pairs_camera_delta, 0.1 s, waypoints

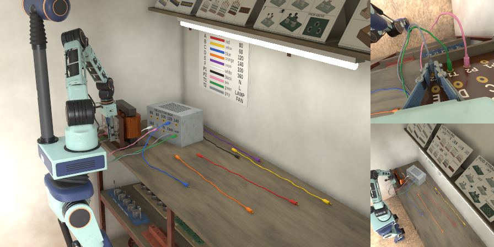R -376 67 2659, 8 94 34, -46 -27 85, 12. Base. Camera 966, -1 -95 -31

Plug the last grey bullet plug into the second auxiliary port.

position x=+3 y=-1 z=+2 rotation rx=+0.1 ry=+0.6 rz=+0.1 grip=-12 | base forward=+0 left=-1 turn_left=+0.0
